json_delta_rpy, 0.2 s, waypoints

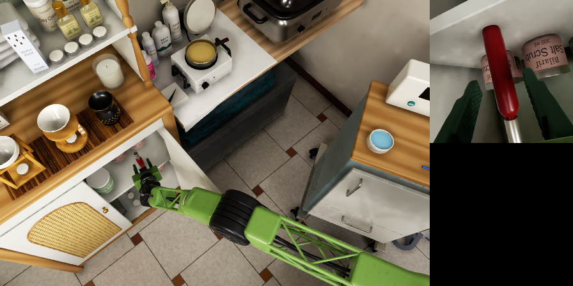R 1257 -20 532, 74 -45 -50, 52 86 0, 52. Camera 679 261 1896, 23 -36 -90, -85 -53 -1

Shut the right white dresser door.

{"arm": {"position": {"x": -84.8, "y": 40.8, "z": 20.0}, "rotation": {"roll": -0.2, "pitch": 7.5, "yaw": -2.3}}}
